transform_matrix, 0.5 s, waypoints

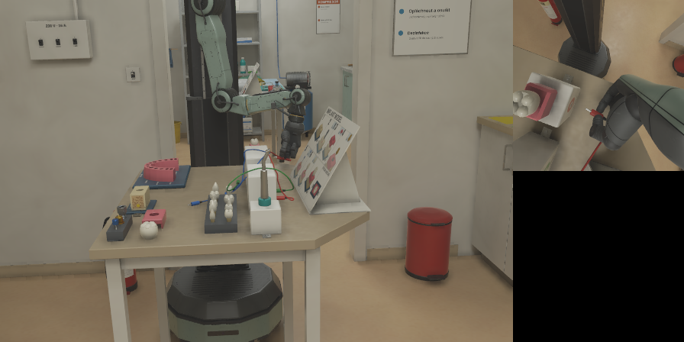R 329 273 39, 66 -32 -68, -71 6 -71, 0, tips 23 42 128, 25 67 131, 8 55 75, -14 52 67. Base. Camera 2355 93 550, -96 4 -26, 5 100 -3
matrix: -0.263 -0.706 0.658 0.329 -0.947 0.057 -0.317 0.273 0.186 -0.706 -0.683 0.039; gripper: 0.000; thumb: 0.023 0.042 0.128; index: 0.025 0.067 0.131; middle: 0.008 0.055 0.075; ring: -0.014 0.052 0.067
base: 0.000 0.000 0.000

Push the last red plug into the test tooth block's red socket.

matrix: -0.105 -0.707 0.699 0.329 -0.993 0.041 -0.108 0.251 0.048 -0.706 -0.707 0.037; thumb: 0.024 0.054 0.123; index: 0.027 0.055 0.124; ring: -0.014 0.052 0.068
